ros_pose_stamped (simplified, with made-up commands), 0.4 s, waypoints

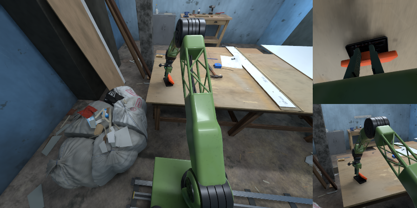R 994 188 851, -4 13 -99, 96 28 0, 24. Camera 18 202 1515, 66 6 -75, 9 -100 0
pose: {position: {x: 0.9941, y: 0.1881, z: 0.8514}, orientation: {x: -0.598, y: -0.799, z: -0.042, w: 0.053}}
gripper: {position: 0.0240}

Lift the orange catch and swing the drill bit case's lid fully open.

pose: {position: {x: 1.0007, y: 0.1650, z: 0.8723}, orientation: {x: -0.590, y: -0.787, z: -0.109, w: 0.144}}
gripper: {position: 0.0212}
